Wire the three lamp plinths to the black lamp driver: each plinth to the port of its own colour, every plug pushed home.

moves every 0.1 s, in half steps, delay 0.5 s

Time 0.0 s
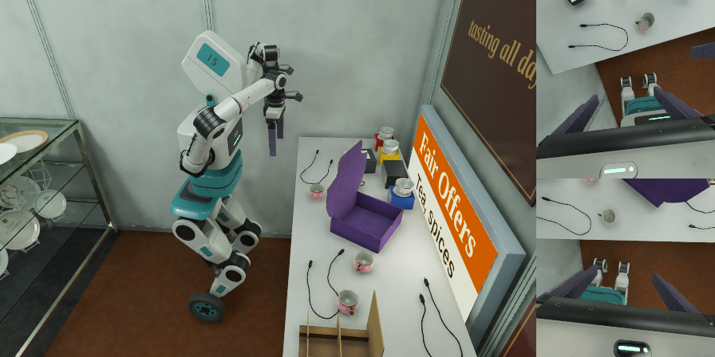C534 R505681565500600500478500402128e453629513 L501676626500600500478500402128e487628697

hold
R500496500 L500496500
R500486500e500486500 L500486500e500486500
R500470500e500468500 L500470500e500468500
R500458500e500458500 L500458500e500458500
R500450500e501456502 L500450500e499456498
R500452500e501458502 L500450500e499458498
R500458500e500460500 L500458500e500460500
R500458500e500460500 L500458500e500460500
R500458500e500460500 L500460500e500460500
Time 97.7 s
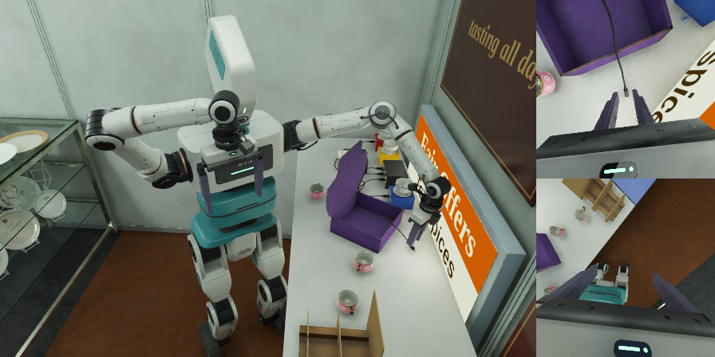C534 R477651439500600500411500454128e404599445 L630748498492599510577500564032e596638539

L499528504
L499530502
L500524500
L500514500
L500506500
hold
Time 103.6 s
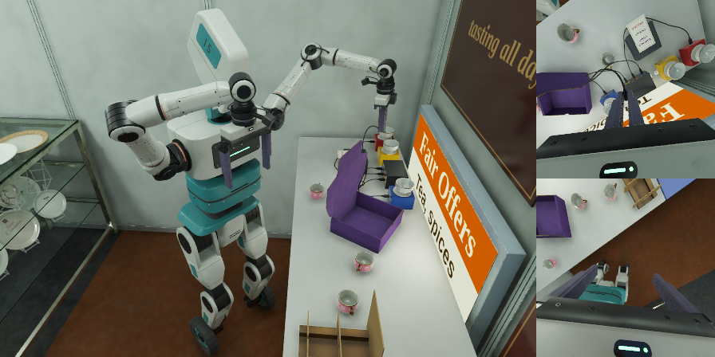C534 R484651468500600500426500432128e412599455 L617684599509599505546491588010e544613629

L515568577496488485500
L513568577496486485500
L513566577496486485500
L513566577496488486500
L513568577496488486500
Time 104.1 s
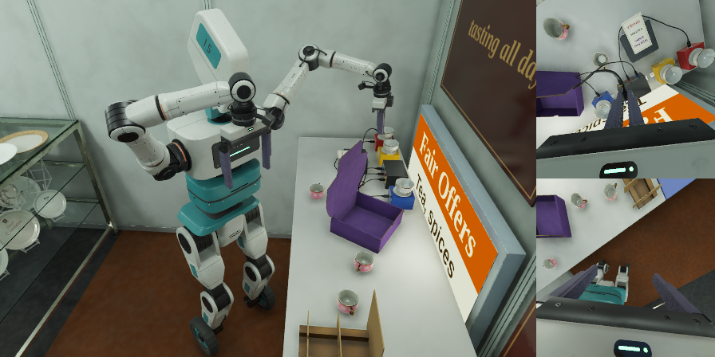C534 R484651468500600500426500432128e412599455 L618692608514599504542491590010e541616634

L515568577494488485500
L517568576494488485500
L518570574494488485500
L515578562494488487500
L512584551494488487500
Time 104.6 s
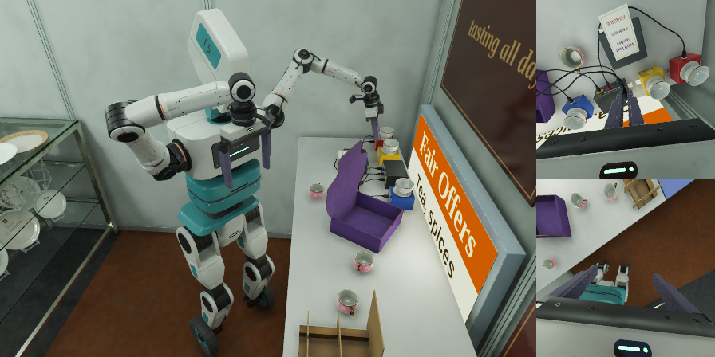C534 R484651468500600500426500432128e412599455 L622711629527596501529490595010e535622643

L508584537494490487500
L503576526494490487500
L500558516495492491500
L501542510498496494500
L501524504499498498500
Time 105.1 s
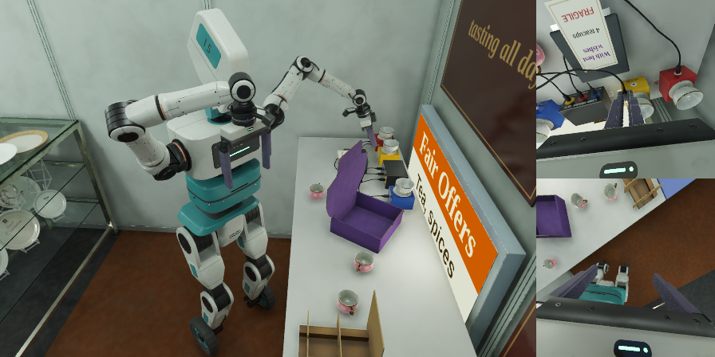C534 R484651468500600500426500432128e412599455 L627732648540592499517494598010e534632649

hold
hold
hold
hold
hold
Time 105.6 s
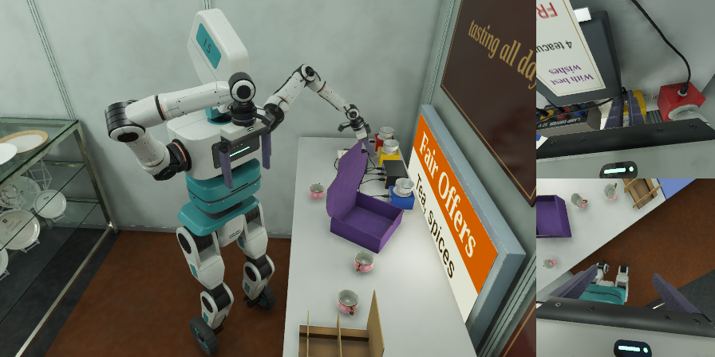C534 R484651468500600500426500432128e412599455 L628748654548588498510497599010e537641650

hold
L502500499
L506500500
L510500499
L512500499
L514500498
L518500499499500498500
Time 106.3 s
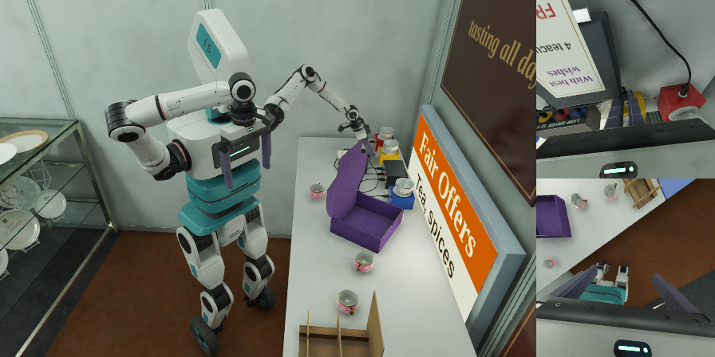C534 R484651468500600500426500432128e412599455 L628748654548588498510497599010e537642650

L522500498500500494500
L528498496500500492500
L534498495499500490500
L540498495499500488500
L540498495
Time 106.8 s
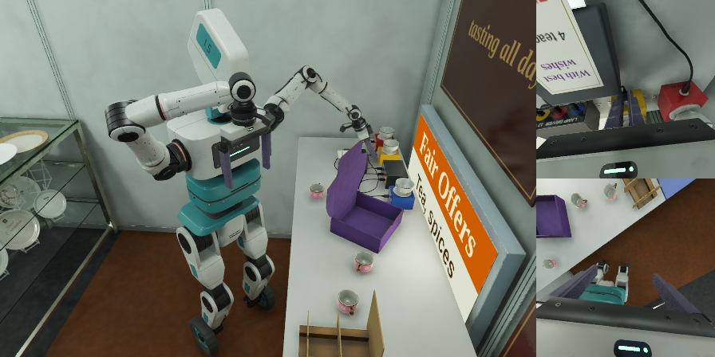C534 R484651468500600500426500432128e412599455 L630748653547588498510497599010e539643650

L536498494499500490500
L536500496
L536500496499500488500
hold
hold
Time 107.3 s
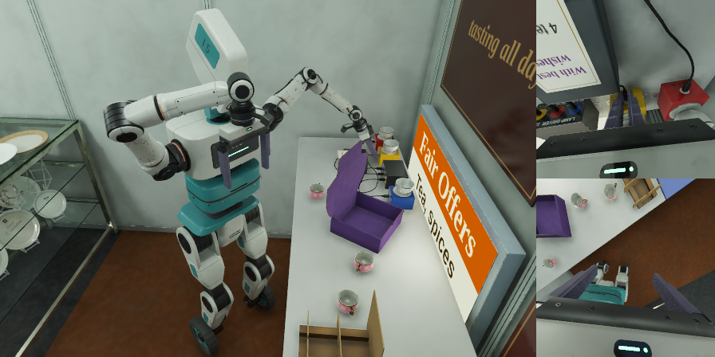C534 R484650468500600500426500432128e412599455 L632749653549587498510497599010e540645649

L520498497498500494500
L506498498499500498500
L499498498500500500500
L495498497500500500510
L499498496
L501498498
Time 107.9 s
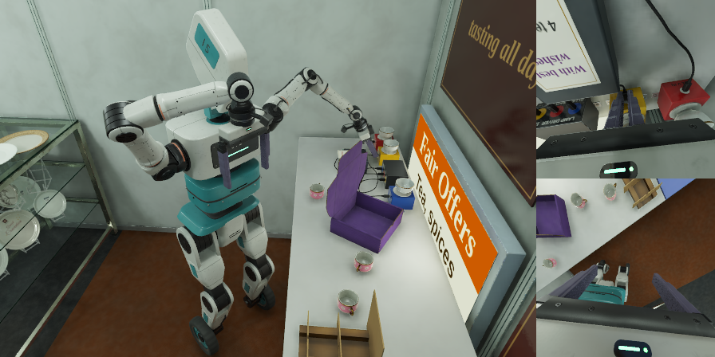C534 R483651468500600500426500432128e412599455 L632749653548587498510497599010e540645649

hold
L500498500499500498500
hold
hold
hold
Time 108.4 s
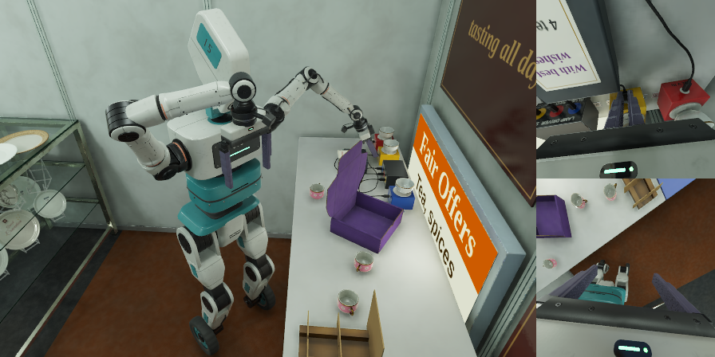C534 R484651468500600500426500432128e412599455 L632749653548588498509497600014e540644649

hold
L500484500
L500464500
L496440501
L492424500e467462507
L480420501e455460510
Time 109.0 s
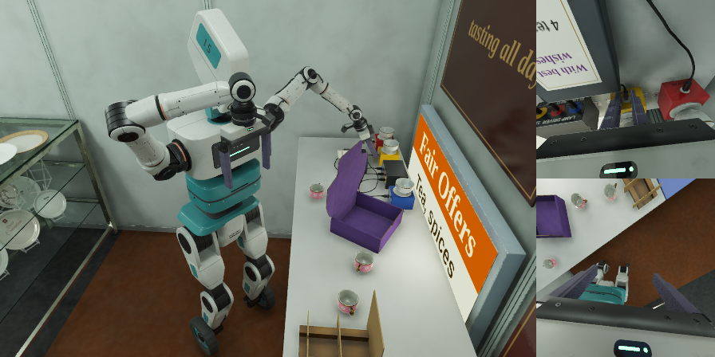C534 R484651468500600500426500432128e412599455 L632748653549587498509497600020e540644650

L466428503500500500540
L454440504
L451454503
L461468502
L474478503
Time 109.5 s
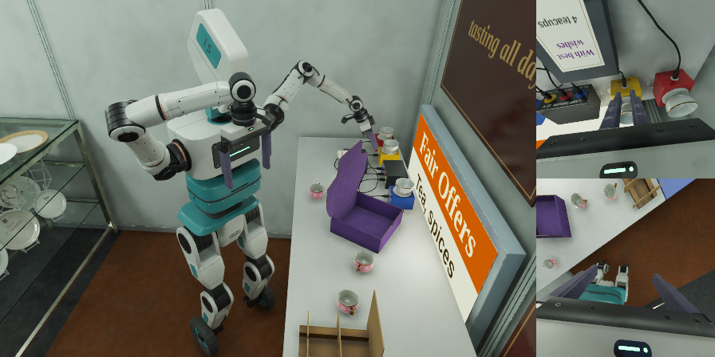C534 R484651468500600500426500432128e412599455 L631734653549587498509497600020e535637650

L488490501
hold
hold
hold
L500500500
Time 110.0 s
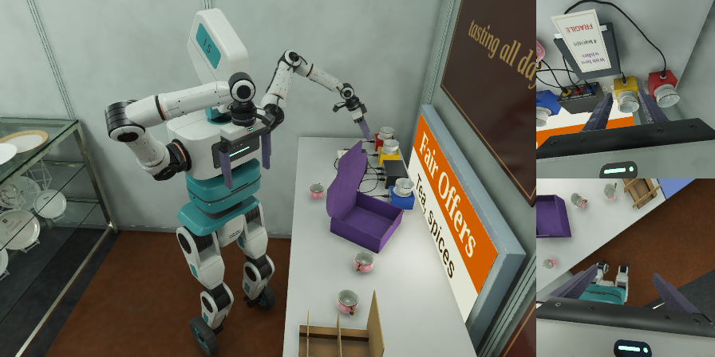C534 R484651468500600500426500432128e412599455 L619720654549587498509497600060e521626652

hold
hold
hold
hold
hold
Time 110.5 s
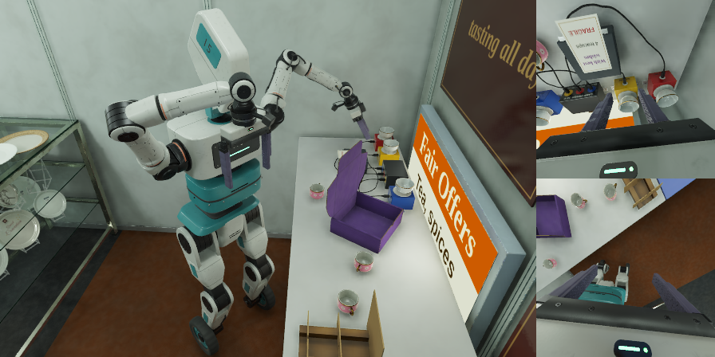C534 R484651468500600500426500432128e412599455 L618720655549587498509497600060e519625652

hold
hold
hold
hold
hold
